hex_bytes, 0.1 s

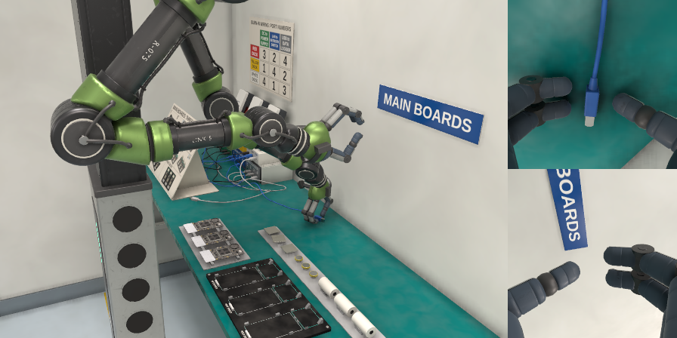R 237 295 971, 92 -20 35, -18 -98 -7, 21, tips 0 -20 129, 12 18 131, -12 19 131. L 221 757 1395, 0 100 0, 69 0 72, 35, tips 0 27 129, 12 -26 131, -12 -26 131. Base. Camera 1557, 0 38 93, 100 0 0

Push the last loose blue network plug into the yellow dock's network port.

800800800800800800D59800800800800800800800800800800800800800800800C178007C6805800841801800841801800800800
